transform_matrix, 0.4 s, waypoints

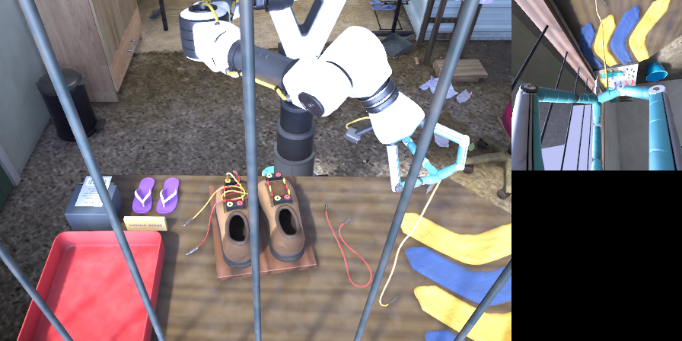R 765 85 1237, 33 58 -74, -61 74 30, 0, tips 0 -3 166, 6 4 168, -5 4 165. Base. Camera 1241 -305 1835, -69 8 -72, 14 99 -2
matrix: -0.722 -0.606 0.334 0.765 -0.350 0.736 0.579 0.085 -0.597 0.301 -0.744 1.237; gripper: 0.000; thumb: 0.000 -0.003 0.166; index: 0.006 0.004 0.168; middle: -0.005 0.004 0.165
base: 0.000 0.000 0.000

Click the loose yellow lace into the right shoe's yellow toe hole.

matrix: -0.826 -0.439 0.354 0.764 -0.149 0.776 0.613 0.086 -0.544 0.454 -0.706 1.318; gripper: 0.024; thumb: 0.000 0.016 0.153; index: -0.019 -0.011 0.148; middle: 0.017 -0.010 0.150
